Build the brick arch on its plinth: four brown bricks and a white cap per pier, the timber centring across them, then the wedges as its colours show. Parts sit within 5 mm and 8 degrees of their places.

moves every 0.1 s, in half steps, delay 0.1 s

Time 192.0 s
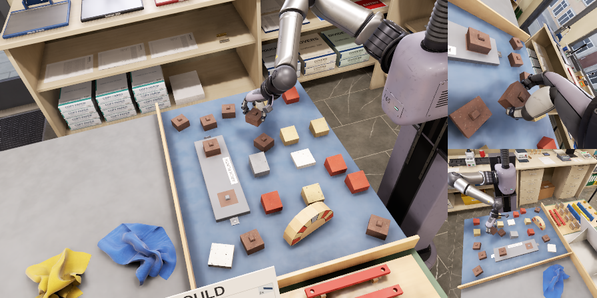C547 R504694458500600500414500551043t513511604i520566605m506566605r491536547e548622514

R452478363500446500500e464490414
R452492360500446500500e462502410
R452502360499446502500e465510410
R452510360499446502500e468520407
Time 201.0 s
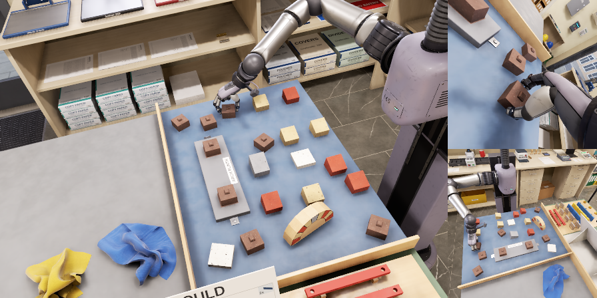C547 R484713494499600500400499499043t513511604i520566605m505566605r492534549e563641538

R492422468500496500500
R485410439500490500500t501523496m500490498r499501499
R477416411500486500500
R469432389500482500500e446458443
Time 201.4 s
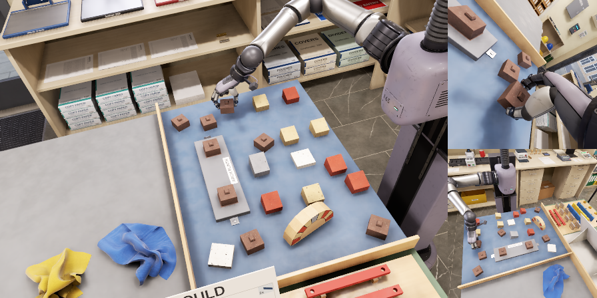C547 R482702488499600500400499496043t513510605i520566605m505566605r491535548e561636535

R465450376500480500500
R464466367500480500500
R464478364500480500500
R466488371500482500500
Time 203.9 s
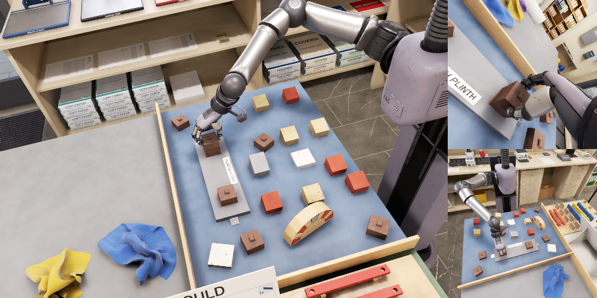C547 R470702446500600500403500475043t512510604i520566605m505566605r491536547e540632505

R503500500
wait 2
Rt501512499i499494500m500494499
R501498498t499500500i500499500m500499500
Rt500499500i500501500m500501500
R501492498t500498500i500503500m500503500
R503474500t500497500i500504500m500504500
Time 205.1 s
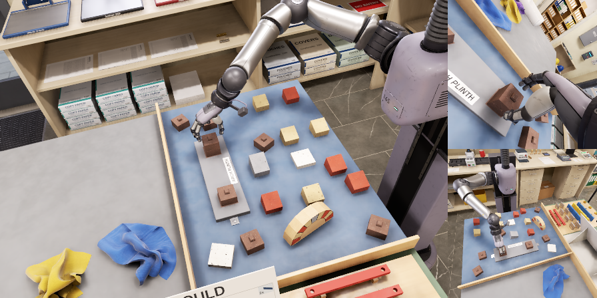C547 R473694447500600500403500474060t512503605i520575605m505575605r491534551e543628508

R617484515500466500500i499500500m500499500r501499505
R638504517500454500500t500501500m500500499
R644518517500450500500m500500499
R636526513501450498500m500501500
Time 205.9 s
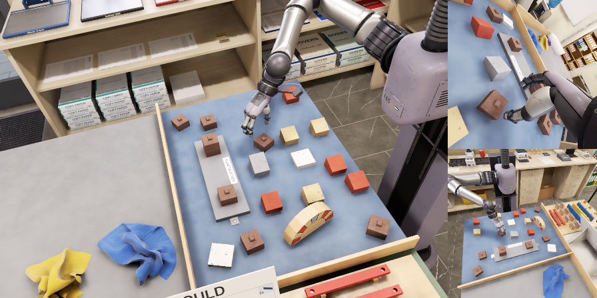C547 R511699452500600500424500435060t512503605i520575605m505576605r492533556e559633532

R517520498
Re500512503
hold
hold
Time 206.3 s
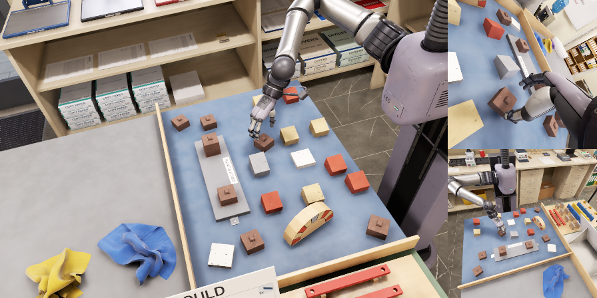C547 R513701452500600500426500433060t512503605i520575605m505576605r492533556e559635533

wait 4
R500500497
hold
hold
hold
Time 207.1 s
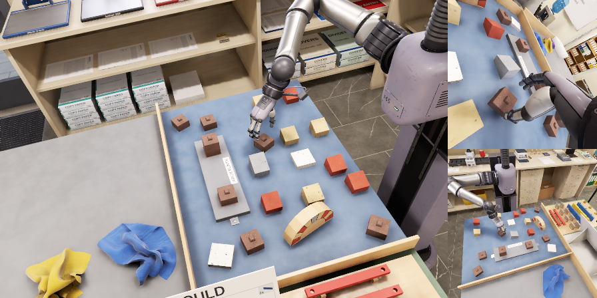C547 R513701452500600500426500433060t512503605i520575605m505576605r492533556e559635533

R500526500
R500550500500500497500
R501564498
R501560498t500504500i500496500m500496500
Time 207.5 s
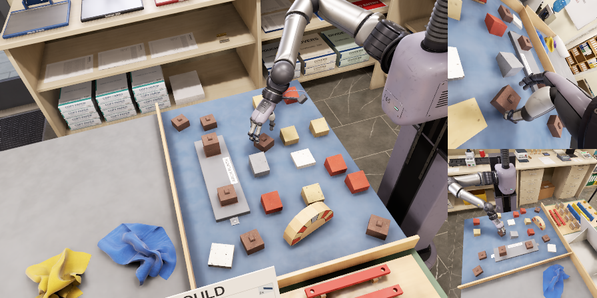C547 R513709452501600500426501433059t512503605i520575605m505576605r492533556e557636532

R501544498t500511500i500488500m500488500
R501528498t500511500i500488500m500488500
Rt500511500i500488500m500488500
Rt501503500i499499500m500500499
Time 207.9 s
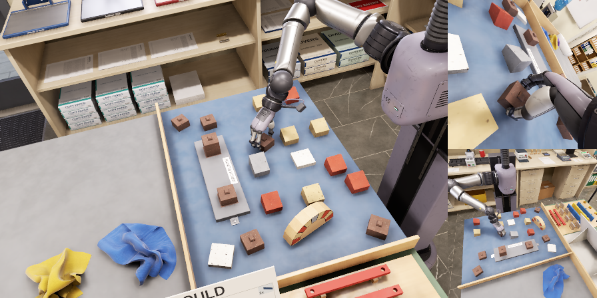C547 R513714452501600500426500433044t512509605i521565606m506565606r492533556e555638530

Rt501513498i499497499m500497498r500500498
Rt502522496i499493498m500494498
Rt502522496i499490498m499491498r500500497
Rt502522496i499488498m499489498
Ri499487498r500500498
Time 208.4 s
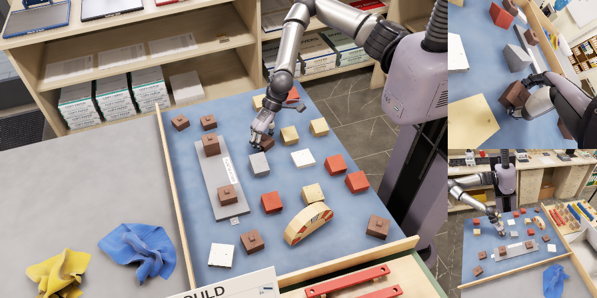C547 R513714452501600500426500433043t513511604i520567605m505567605r492533553e555638530

Rr500500498
Rr500500498
hold
Rr500500498
hold
R501490498
R501472498t501522495r500501498
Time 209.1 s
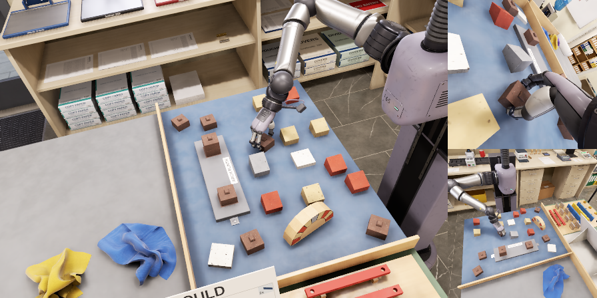C547 R513714452501600500426500433043t513511604i520566605m505566605r492533549e555638530

R500440497500504500500
R498402496500508500500
R489386478502514501500
R475390449502520501500t501522496r499501499
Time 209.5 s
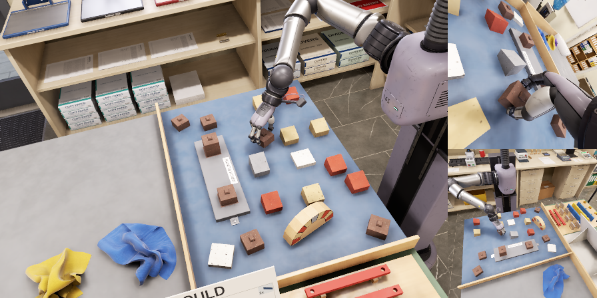C547 R512700451501600500423500436043t512511604i520566605m505566605r492534548e558633531

R456414415500524500500
R440442389500528500500e432446388
R432468375500528500500e427462368
R430486368500528500500e430480355
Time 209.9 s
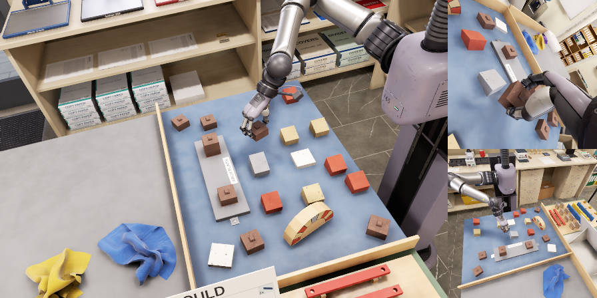C547 R503689435501600500414501449043t512511604i520566605m505566605r491535547e548623515

R428500367499528502500
R428510367499530502500
R432518372499528502500
R438524383499526502500
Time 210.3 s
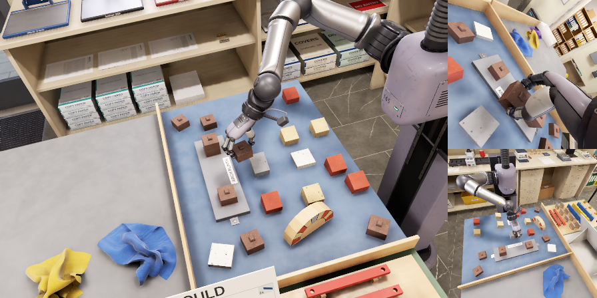C547 R492690415501600500407502463043t512511604i520566605m505566605r491535547e539623488

R450528403499520502500
R463530431
R479526460500506503500e495536449
R488520483e496526476
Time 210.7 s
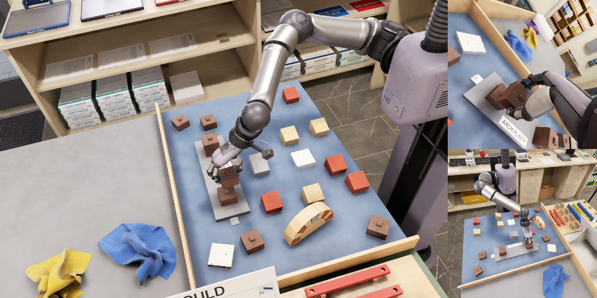C547 R483695399502600500404502473043t512511604i520566605m505566605r491535547e537630471

hold
R498504499
hold
hold
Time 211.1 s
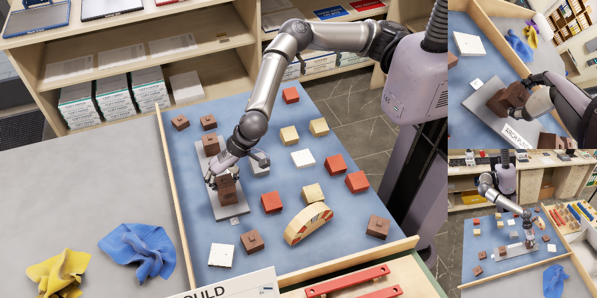C547 R482697398501600500404501473043t512511604i520566605m505566605r491535547e537632470

R503498500
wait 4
R504496501
hold
hold
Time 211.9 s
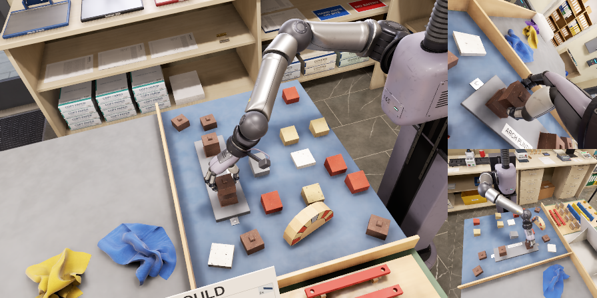C547 R482697398501600500404501473043t512511604i520566605m505566605r491535547e537631470

hold
R503512500500504500500
R501526498499506502500
R501532498
R500526500
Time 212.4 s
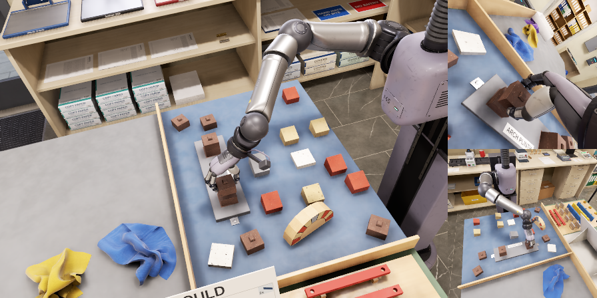C547 R482700398500600500403500475043t512511604i520566605m505566605r491535547e536633469

R502516501t503523496r500501500
R503508500
R503504500
hold
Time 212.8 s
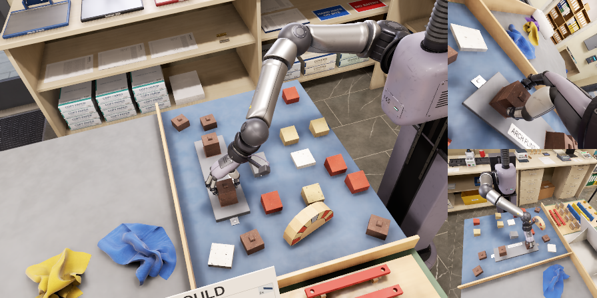C547 R482703398500600500403500476043t512511604i520566605m505566605r491536547e536634469

hold
Rt501512498i499494499m500495499
R503498500t499500500i500499500m500499500
Rt500498500i500501500m500501500
R503492500t500498500i500503500m500503500
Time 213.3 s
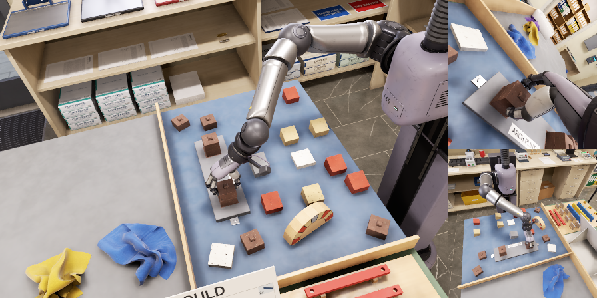C547 R482703398500600500403500476046t512508604i520567605m505567605r491536547e536634469

R503474500t500497500i500504500m500504500
R502452504t500493500i500508500m500508500r500499502
R496436527t500494500r500499504
R490432556t500497500r500499504e503466562
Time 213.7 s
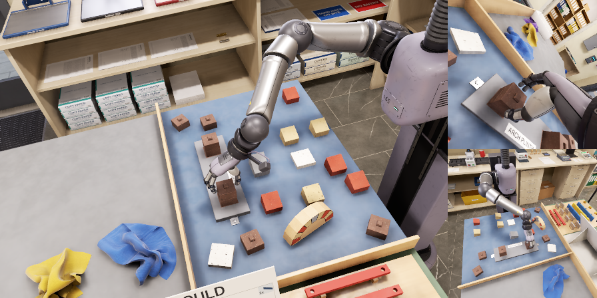C547 R482697400500600500403500476059t512503604i520574605m505574605r491535549e537630471

R481444596500498500500r500499505e504470593
R477460626500496500500t500501500r500499504e506480613
R475476645500494500500r500499504e513488624
R474486649500494500500e520498625
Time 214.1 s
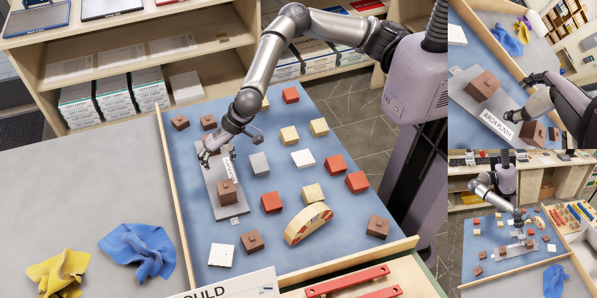C547 R478689419500600499403500474060t512503604i520575605m505576605r491534554e538626489

R473492651501494498500e526506620
R473498651501494498500e530516612
R473502651501494498500
R474508649500492500500
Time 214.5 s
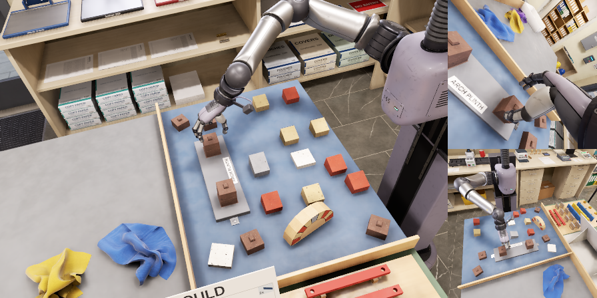C547 R472689448501600500405500470060t512503604i520575605m505576605r491534555e543628508

R474514649
R474524646502494501500
R477536633502494501500e530540561
R480546613502494501500
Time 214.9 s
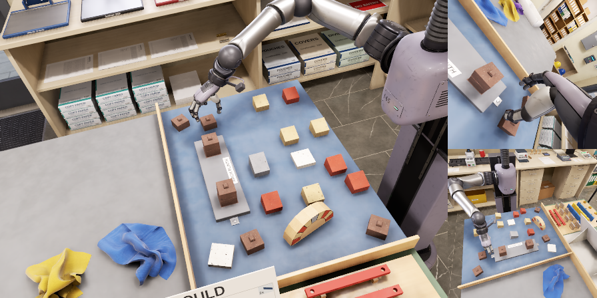C547 R468692470500600499406500467060t512503604i520575605m505576605r491534555e549633522

R485548581
R491544549
R497532523
R501522508
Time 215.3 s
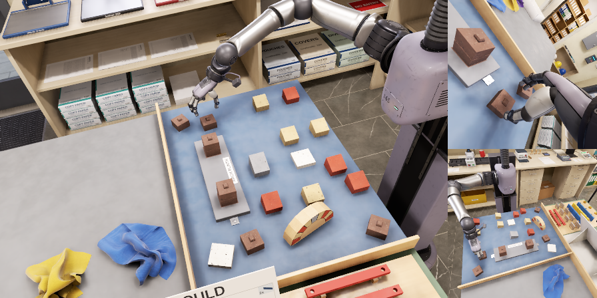C547 R466700481500600500406500465060t512503604i520575605m505576605r491534555e551638525

R502508501500500500500
hold
hold
R501498498
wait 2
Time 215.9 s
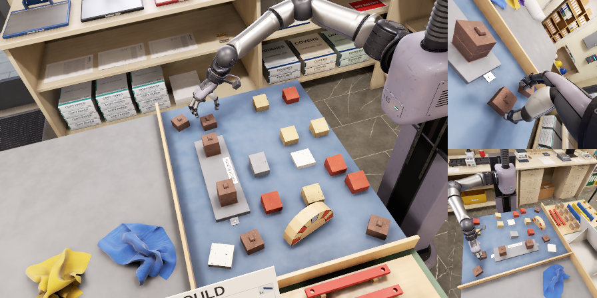C547 R466702481500600500406500465060t512503604i520575605m505576605r491534555e550638525

R501524498
R501548496
R501562496
R501558496t500505500i500495500m500496500
R501542498t500513500i500487500m500488500
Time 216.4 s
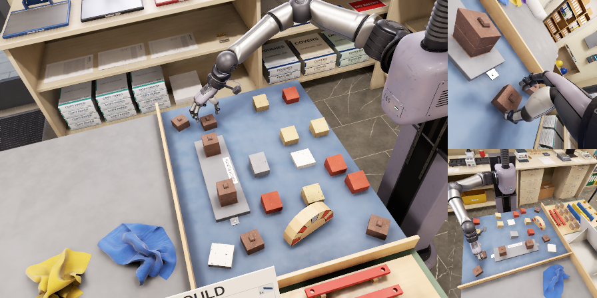C547 R466709481500600500406500465060t512503604i520575605m505575605r491534555e549640523

R503526500i500487500m500488500
Rt500511500i500488500m500488500
Rt501504500i499499500m501500500
R503506500t501512499i499495500m500497499r500500498
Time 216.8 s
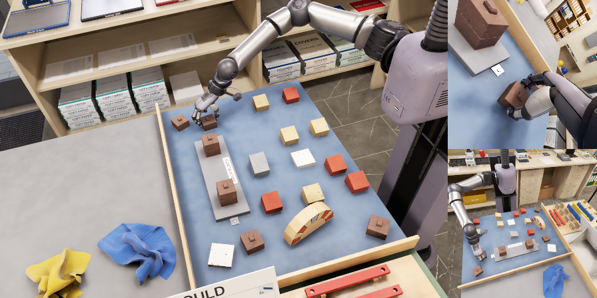C547 R465713481500600499406499465044t512510605i520566606m505566606r491534555e548641523

Rt502521496i499491498m500493497
Rt502522496i499489498m499491498r500500497
Rt502523496i499488498m499489498
Rr500500498
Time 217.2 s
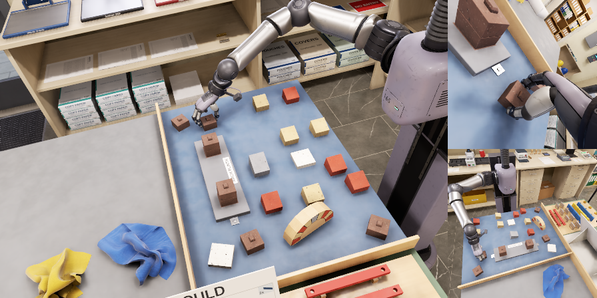C547 R466713481500600499406500465043t512511605i520566605m505567605r491534552e548641523

Rr500500498
Rt502523495r500500498
hold
Rr500501498
hold
R501494498
R501478498i499488498r500501498
R502448494e508488509
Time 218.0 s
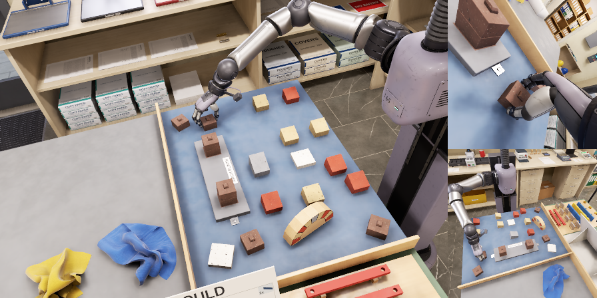C547 R466713481500600500406500465043t513511604i520566605m505567605r491535548e548641523

R504412483502502501500e511474509
R507394459502506501500e506464499
R511396429500508500500
R514412400500508500500
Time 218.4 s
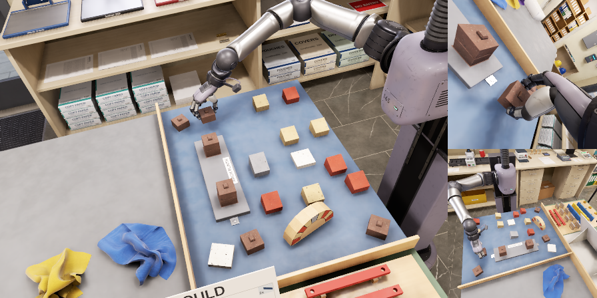C547 R467696473500600500405500468043t513511604i520566605m505567605r491536547e549636523

R515430381500508500500
R516448376500510500500
R517466385500508500500
R515484406500506500500e476484444
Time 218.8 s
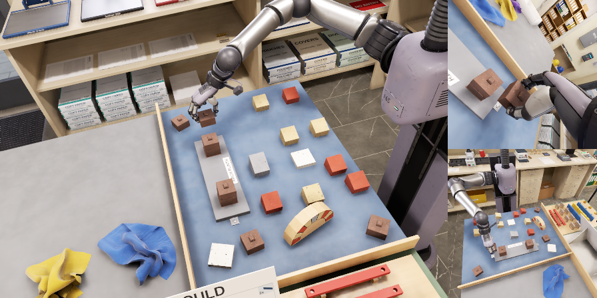C547 R469688453500600500404500473043t513511604i520566605m505567605r491536547e545628513

R512498432500504500500
R507506457
R505508478
R503506490t501522495m500489497r500501500
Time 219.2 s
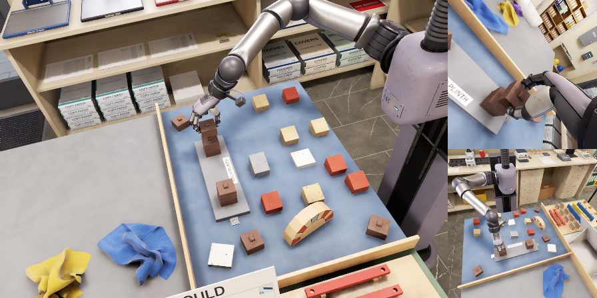C547 R470689446500600500403500474043t513511604i520566605m505567605r491536547e542628507

hold
hold
hold
R503512500
R503526500
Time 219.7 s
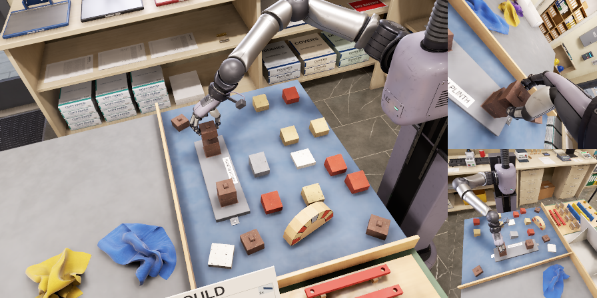C547 R470690446500600500403500474043t512511604i520566605m505566605r491537547e542628507

R503532500
R501528498
R503518497
R503510497
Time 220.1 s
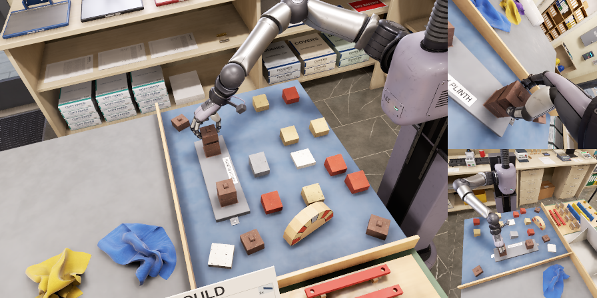C547 R470695446500600500403500474043t512511604i520566605m505566605r491537547e541630506

hold
R503500500
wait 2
Rt500512499i499494500m500495499
Rt499500500i500499500m500499500
R503498500t500498500i500501500m500501500
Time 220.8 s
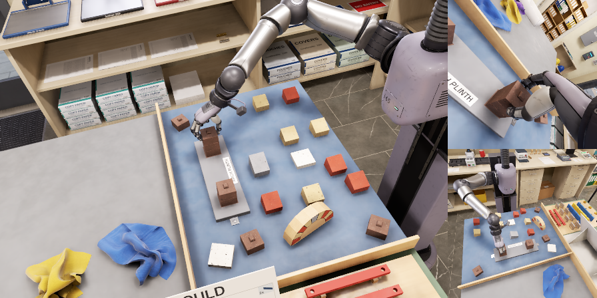C547 R470695446500600500403500474044t512510604i520567605m505567605r491537547e541630506

R503494500t500498500i500503500m500503500
R501476498t500497500i500504500m500504500
R505454497t500493500i500507500m500507500r500499502
R522432482t500495500r500499504e512476507
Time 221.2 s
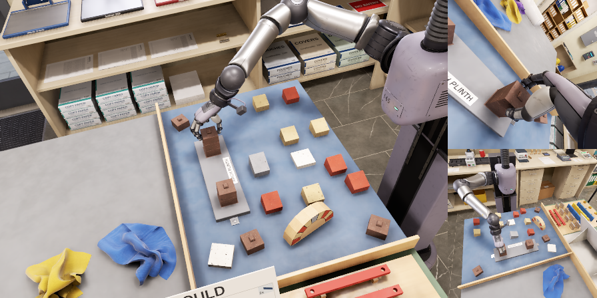C547 R470694446500600500403500474051t512507604i520570605m505570605r491537547e542628506

R546422465500498500500t501497500r500499504
R578436445497492500500r500499505
R601456430496484499500
R616478421494478498500r500499503
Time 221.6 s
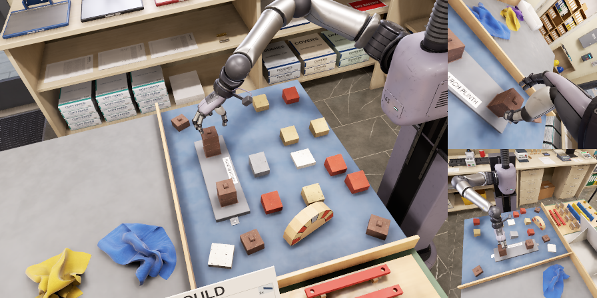C547 R481682439500600499404500470059t513503604i520575605m505575605r491535553e544623508

R620492417493474496500r500499502e506486499
R621502415493470496500t500501500e501492496
R621508415491470495500e496496489
R621512415491470495500e494494479
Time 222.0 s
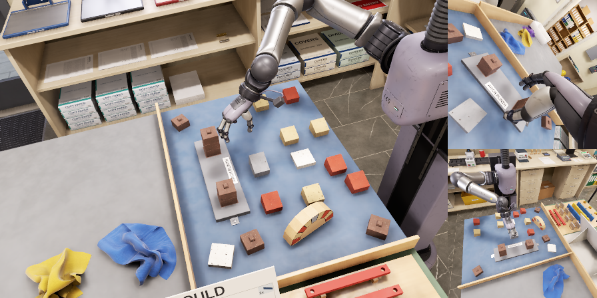C547 R501681424502600495411500455059t513503604i520575605m505575605r491534555e545620507

R621514415492470494500e490494468
R621518415492468494500e487496459
R621520415492468494500e485498452
R621522415492470494500e483500442
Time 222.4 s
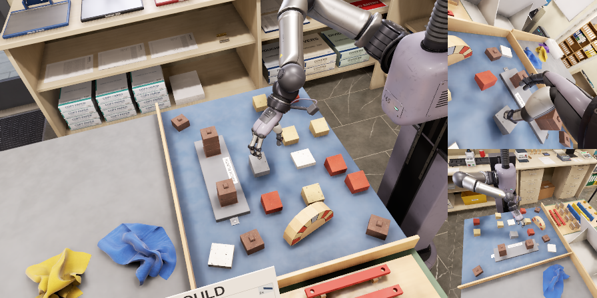C547 R519684412506599491419500442059t513504604i520575605m505575605r491534555e543619501

R620522417492470494500e482502436
R620524417492470494500e481508428
R618526416494470492500
R618528416494470492500
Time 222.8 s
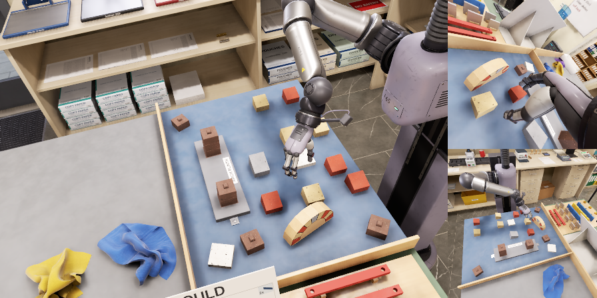C547 R539688397512599489430500428059t513504604i520575605m505575605r491534555e540620488

R618530416494470492500
R620532417494468492500
R615534419494470492500
R608534425495474493500e502538406
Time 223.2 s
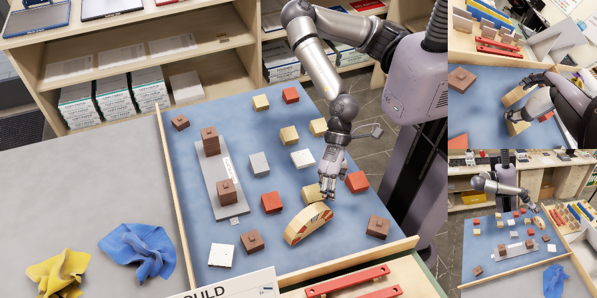C547 R559693383518598488445500417059t513504604i520575605m505575605r491534555e539624471

R594534435495478493500e507542413
R572530450e507538431
R552526465498492496500
R529520480
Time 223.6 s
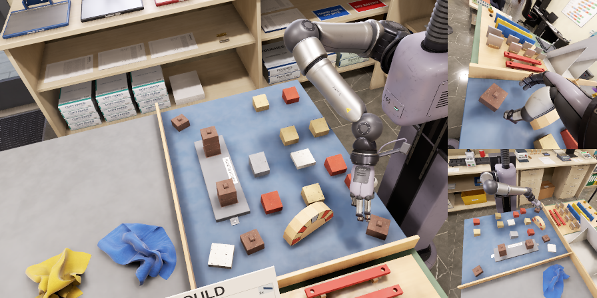C547 R575699372523597489455500411059t513504604i520575605m505575605r491534555e540630459

R516514490500498500500
hold
hold
hold
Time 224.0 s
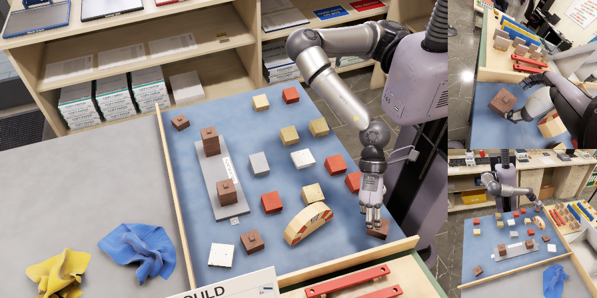C547 R577701371523597489456500410059t513504604i520575605m505575605r491534555e540631456

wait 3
R500500500
hold
hold
R504516498500502500500
R507534498
R514550496
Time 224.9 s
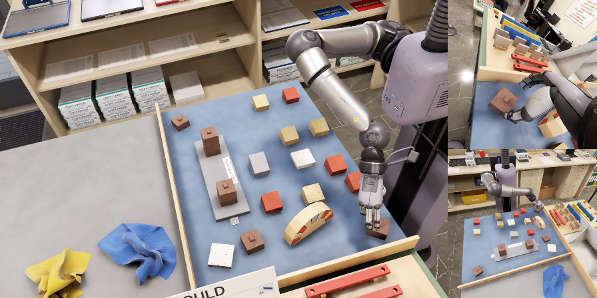C547 R578704370523597489455500411059t513504604i520575605m505575605r491534555e540633456

R515556494
R515550494
R509538495t500505500i500496500m500496500
R507524498t500513500i500488500m500488500
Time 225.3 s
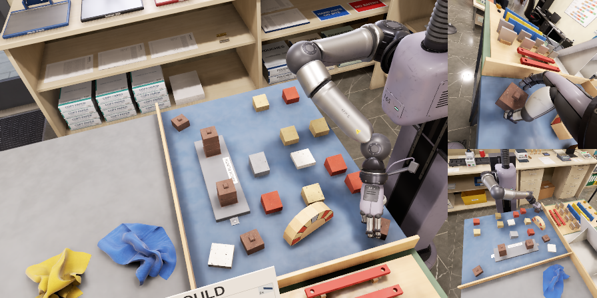C547 R580712370523597489455500411057t513505604i520574605m505574605r491534555e540640452

R504514498i500488500m500488500
Rt500511500i500488500m500488500
Rt500504500i499499500m500499500
Rt501513498i499496499m500496498r500500498
Rt501522496i499492498m500492497
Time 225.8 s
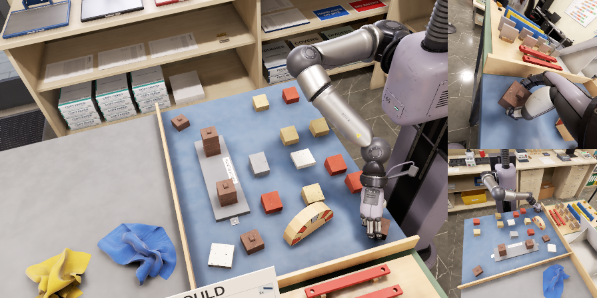C547 R580714369523597488455500411045t513510605i520567606m505567606r491534555e540641452

Rt501522495i499490498m500490497r500500497
Rt502523495i499488498m499489497
Rr500500498
Rr500500498
Rm500489498r500500498
hold
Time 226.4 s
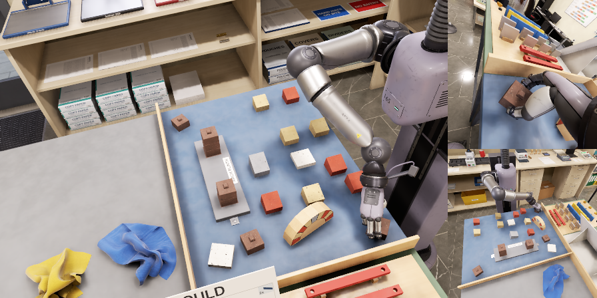C547 R580714369523597489455500411043t513512604i520567605m505567605r491534550e540641452

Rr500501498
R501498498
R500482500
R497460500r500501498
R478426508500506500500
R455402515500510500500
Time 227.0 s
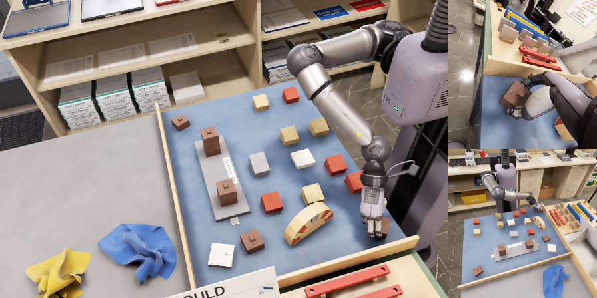C547 R580710369523597489455500411043t513512604i520567605m505567605r491535547e540637453

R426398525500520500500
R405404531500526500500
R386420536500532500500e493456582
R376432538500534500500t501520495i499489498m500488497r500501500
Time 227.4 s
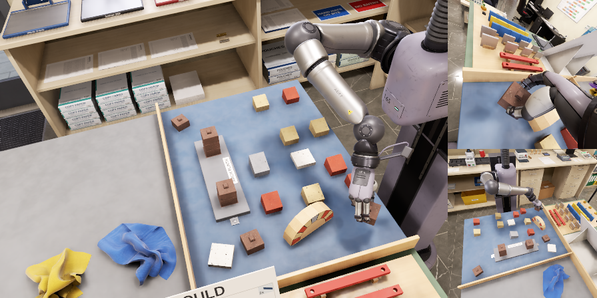C547 R567694373522597486444500417022t514525602i519559604m505560604r491535547e539625466

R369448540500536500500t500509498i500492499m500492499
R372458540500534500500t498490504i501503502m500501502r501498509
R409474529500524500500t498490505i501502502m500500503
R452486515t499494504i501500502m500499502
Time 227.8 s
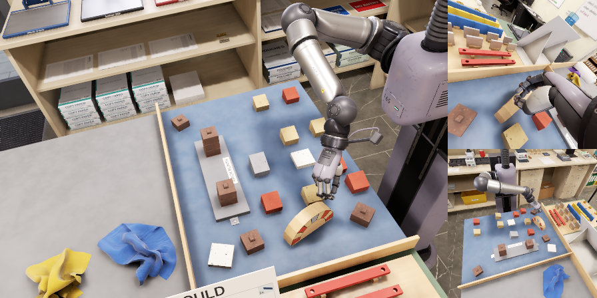C547 R545685380519596482429500430011t513531602i520554604m505554604r492534551e539622477

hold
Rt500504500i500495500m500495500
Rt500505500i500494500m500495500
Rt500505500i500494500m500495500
